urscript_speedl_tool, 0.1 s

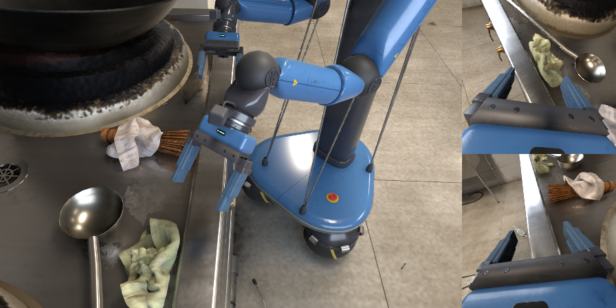R -36 542 843, -11 50 -86, -99 0 12, 94. L -54 482 385, -44 69 -57, -79 0 61, 94. Camera 1379, 0 71 70, 100 0 0

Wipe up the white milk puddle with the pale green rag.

halt
